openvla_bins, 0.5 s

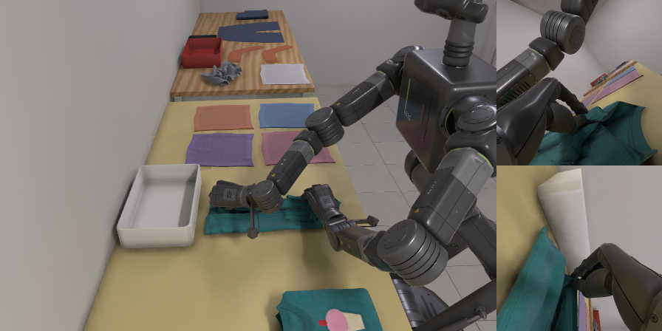R -91 117 1277, -21 20 96, -96 -21 -16, 0, tips 15 40 125, 22 52 126, 2 47 125, -12 47 122, -28 49 110. L 208 102 1268, -19 12 97, 19 98 -9, 0, tips 13 -39 125, 21 -50 126, 8 -52 126, -13 -48 121, -27 -49 110. Base. Camera 823, -3 -85 -53

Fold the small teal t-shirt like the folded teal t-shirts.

128 131 121 119 125 129 0 128 128 128 128 128 128 128 128 128 128 128 128 128 128 128 126 132 122 129 127 129 0 128 128 128 128 128 128 128 128 128 128 128 128 128 128 128 128 128 128
